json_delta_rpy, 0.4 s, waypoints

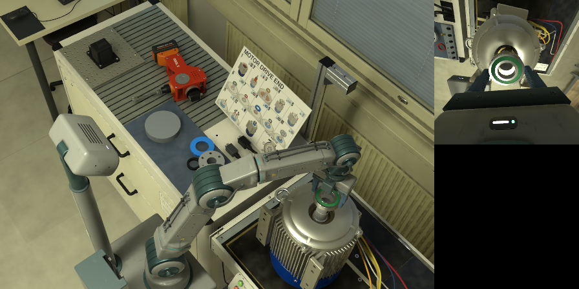R 503 -220 454, 0 -1 -100, 24 -97 1, 79. Base. Camera -273 -620 1798, 38 45 -81, 78 -63 2

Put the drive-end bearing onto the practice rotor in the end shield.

{"arm": {"position": {"x": 0.4, "y": 0.4, "z": -43.0}, "grip": 0.63}, "base": {"forward": -0.1, "left": 0.0, "turn_left": 0.0}}
